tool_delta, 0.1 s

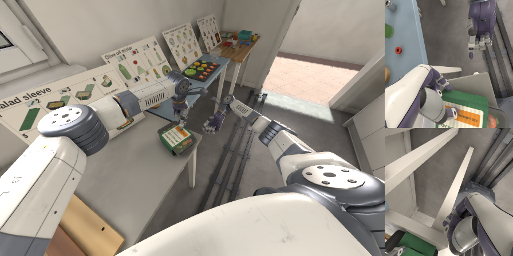R 57 555 467, -75 -5 -66, -3 100 -4, 0, tips 21 44 80, 17 48 125, 6 43 74, -10 40 66, -22 39 59. L -43 470 420, -6 85 -52, -11 -52 -85, 24, tips 11 -17 124, 15 -68 125, 7 -44 68, -10 -41 60, -21 -40 55. Base. Camera 1304, 0 76 65, 100 0 0

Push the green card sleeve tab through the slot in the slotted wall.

R500481507482500500500t500500500i500500500m500500500r500500500l500500500 L499498503501500500485t504488498i500505499m500500500r500500500l500500500 B500500500
